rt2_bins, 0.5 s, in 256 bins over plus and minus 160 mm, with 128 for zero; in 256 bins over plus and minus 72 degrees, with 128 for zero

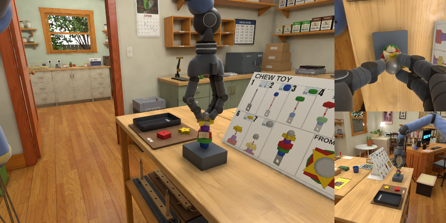R 545 -592 164, 0 0 -100, 81 -58 0, 17, tips 0 -19 176, 15 20 178, -15 21 178. Base. Camera -42 -854 354, 79 54 -28, 56 -83 -2

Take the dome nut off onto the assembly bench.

0 128 127 128 128 128 217 253 128 127 128 128 128 128 128 128 127 128 128 128
